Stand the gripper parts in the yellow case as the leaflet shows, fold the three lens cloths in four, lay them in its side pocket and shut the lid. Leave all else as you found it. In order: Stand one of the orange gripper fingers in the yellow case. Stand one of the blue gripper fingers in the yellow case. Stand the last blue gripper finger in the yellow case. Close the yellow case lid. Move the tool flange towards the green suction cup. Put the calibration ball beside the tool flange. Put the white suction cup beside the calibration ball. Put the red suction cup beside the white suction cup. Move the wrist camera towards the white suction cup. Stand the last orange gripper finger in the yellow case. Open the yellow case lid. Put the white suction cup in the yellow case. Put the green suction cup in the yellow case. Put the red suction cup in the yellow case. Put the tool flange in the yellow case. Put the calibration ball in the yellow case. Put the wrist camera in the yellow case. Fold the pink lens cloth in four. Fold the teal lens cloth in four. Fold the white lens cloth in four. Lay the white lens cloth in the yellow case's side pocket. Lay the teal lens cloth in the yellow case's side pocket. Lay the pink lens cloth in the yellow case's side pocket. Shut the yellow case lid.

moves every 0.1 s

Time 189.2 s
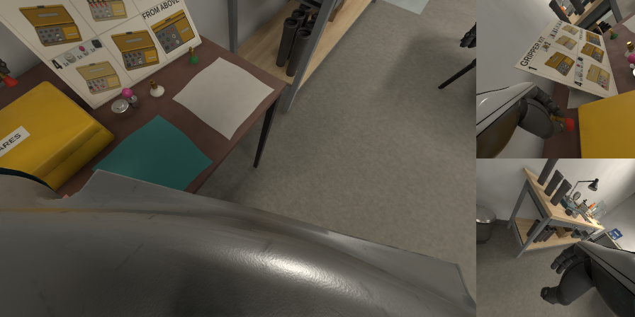C569 R627568339500600500511500599040t515519624i521574625m504574625e630528244 L363576330493599512489511401009t515467625i521444626m504442625e379573246 E514569

L540498489
L542501499499501499500
L543504506500502499500
L543505509500502499500
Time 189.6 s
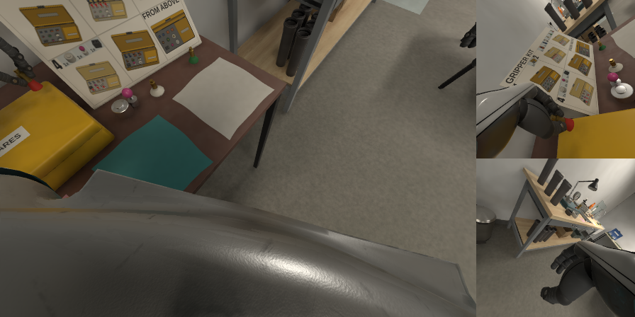C569 R627568340500600500511500599040t515519624i521574625m504574625e630528244 L381577329494599510489509401009t515467625i521444626m504442625e381575245 E514569

L542504510500502500500
L542504510501502501500
L542504510501502500500
L542505510501502500500
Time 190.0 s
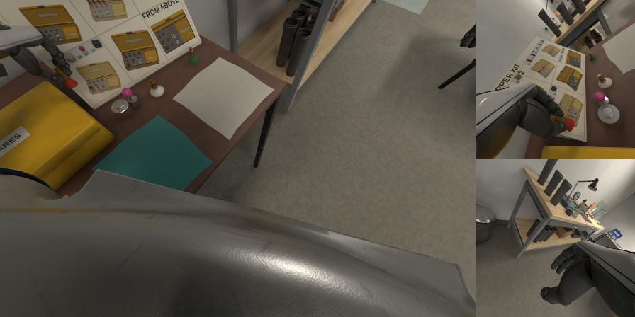C569 R627568340500600500511500599040t515519624i521574625m504574625e630528244 L399578333493599511486510401009t515467625i521444626m504442625e381575249 E514569

L542505511501502501500
L541505513502501501500
L540506516503499502500
L538507519505496503500
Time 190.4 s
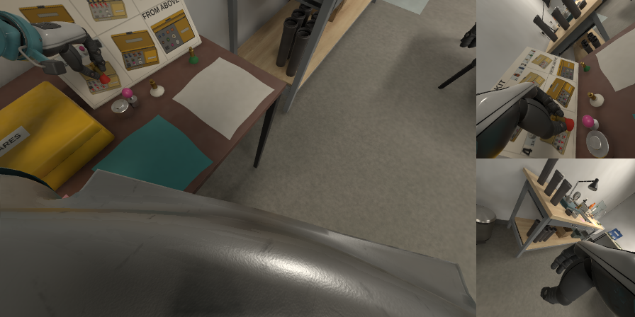C569 R627568340500600500511500599040t515519624i521574625m504574625e630528244 L416581339491599513486512402009t515467625i521444626m504442625e379571258 E514569

L536507522506494503500e505494535
L535508524507493503500e515503539
L534508525507493504500t503493498e525513540
L535509525507493504500e533520537
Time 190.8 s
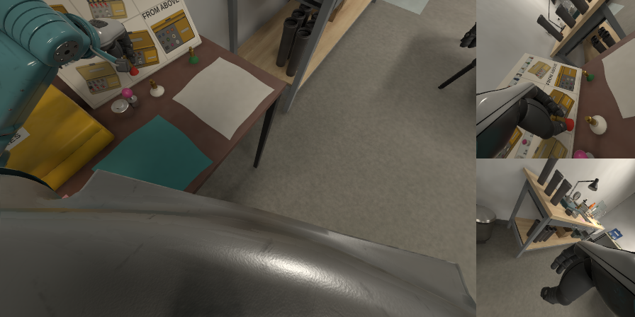C569 R627568339500600500511500599040t515519624i521574625m504574625e630528244 L431584349483596521495520402009t515467625i521444626m504442625e385572275 E514569

L535510525508493504500
L533516523510495506500
L529523521511496507500
R500501502 L498500501499500499500
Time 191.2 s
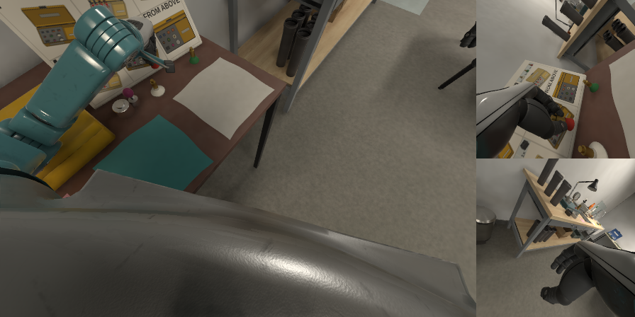C569 R627568340500600500511500599040t515519624i521574625m504574625e630528244 L440587358476593528500529404009t516467625i521444626m504442625e396578284 E514569

hold
hold
Lt500492498
R499500502 L501501501
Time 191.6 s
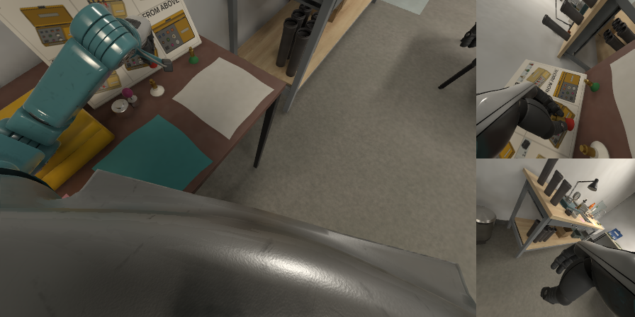C568 R627567340500600500511500599040t515519624i521574625m504574625e629528244 L439587358475593528501529404009t516467625i521444626m504442625e395578284 E514569

L499501502500500500500
Le497496502
Le494492503
L499501501e494491503
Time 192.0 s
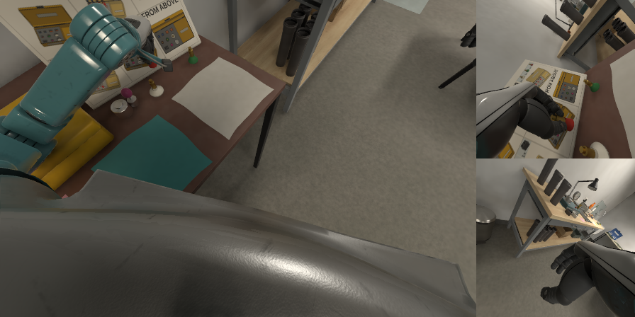C569 R627567339500600500511500599040t515519624i521574625m504574625e629527244 L439587358475593528501529404009t515467625i521444626m504442625e394576284 E514569

Le496494501
hold
hold
hold
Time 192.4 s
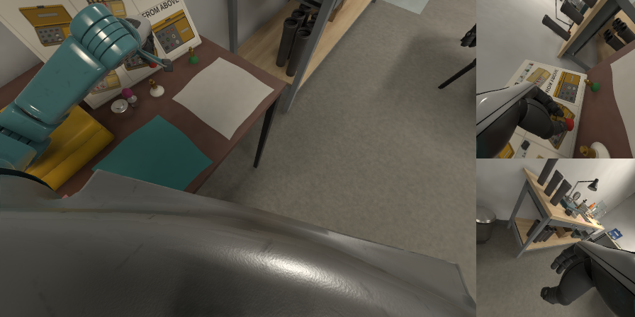C569 R627567339500600500511500599040t515519624i521574625m504574625e630527244 L439587358475593528501529404009t515467625i521444626m504442625e393575285 E514569

L500500500t501495498i499505498
hold
hold
Li500504499
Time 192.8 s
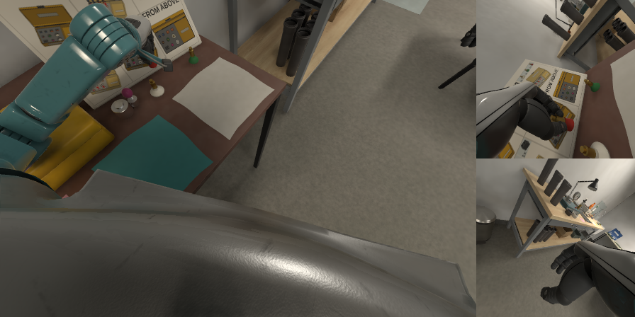C569 R627567339500600500511500599040t515519624i521574625m504574625e630527244 L439587358475593528501529404010t515468624i521444626m504442625e393575285 E514569

hold
hold
Le493490503
Le486476507
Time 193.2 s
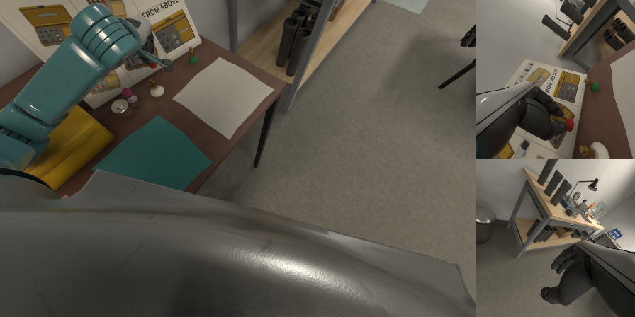C569 R627567339500600500511500599040t515519624i521574625m504574625e630527244 L440587358475593528501529404009t515467624i521444626m504442625e392573285 E514569

Le483468509
Le485468509
Le488470508
L499500500e490472507
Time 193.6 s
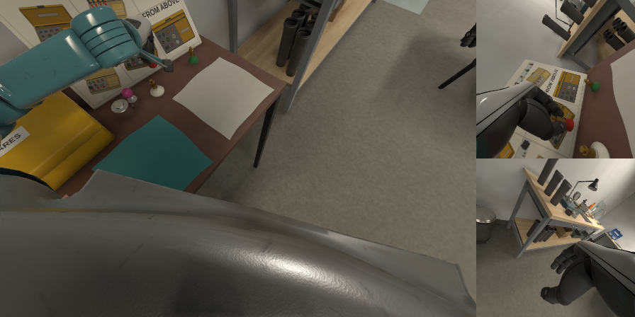C569 R627567339500600500511500599040t515519624i521574625m504574625e630527244 L440587358475593528501529404009t515467624i521444626m504442625e386560289 E514569

Le492473507
Le494475506
Le496477505
Le497479505
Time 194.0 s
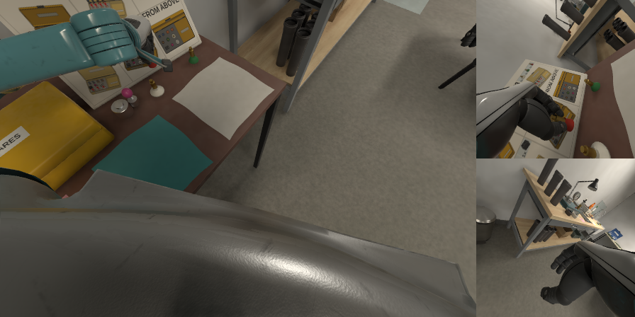C569 R627567340500600500511500599040t515519624i521574625m504574625e630527244 L440587358475593528501529404009t515467624i521444626m504442625e384550292 E514569

Le498480505
L500500500e499481505
Le499481504
Le500482504
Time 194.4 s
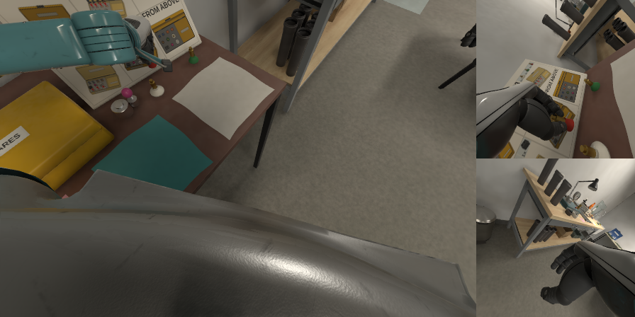C569 R627567339500600500511500599040t515519624i521574625m504574625e630527244 L439587358475593528501529404009t515467624i521444626m504442625e383541294 E514569

Le501482504
Le501483504
L500500500e502484504
Le502482504
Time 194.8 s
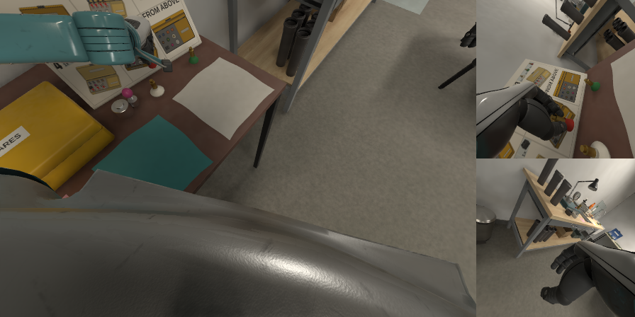C569 R627567339500600500511500599040t515519624i521574625m504574625e630528244 L439587358476593528500529404009t515467624i521444626m504442625e383534295 E514569

Le504480505
Le505480505
Le504481504
hold
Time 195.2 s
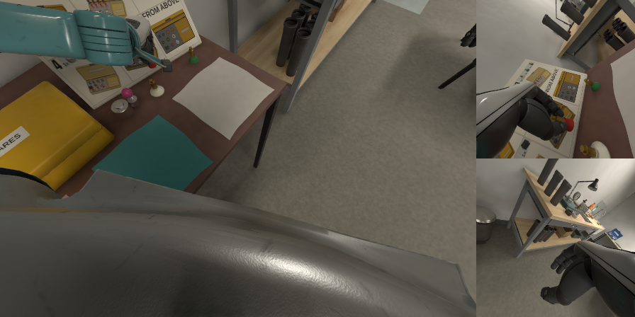C569 R627567339500600500511500599040t515519624i521574625m504574625e630527244 L440587358476593528500529404009t515467624i521444626m504442625e385526297 E514569

hold
L500500500
hold
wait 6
L504504502501499500500
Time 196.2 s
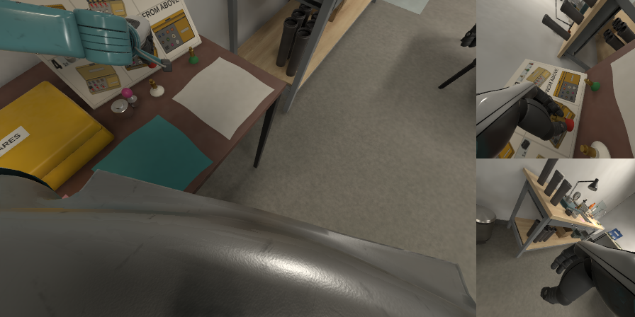C569 R627567339500600500511500599040t515519624i521574625m504574625e630527244 L440587358476593528501529404009t515467624i521444626m504442625e385525297 E514569

L508508505501499501500
L512513508502499501500
L514516509503499501500
L513519508502500501500
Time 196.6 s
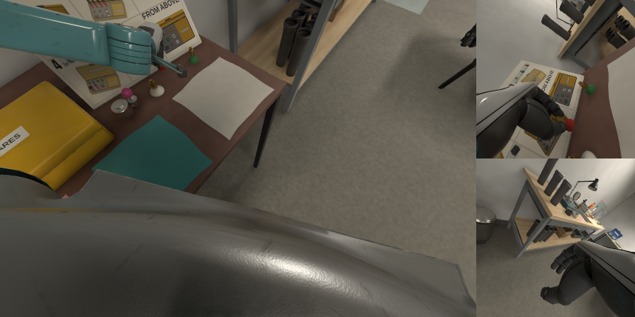C569 R627567339500600500511500599040t515519624i521574625m504574625e630527244 L445593361474591531502532405009t515467624i521444626m504442625e391527304 E514569

L510520506502500501500
L506520504e513507510
L503519501
L501515500
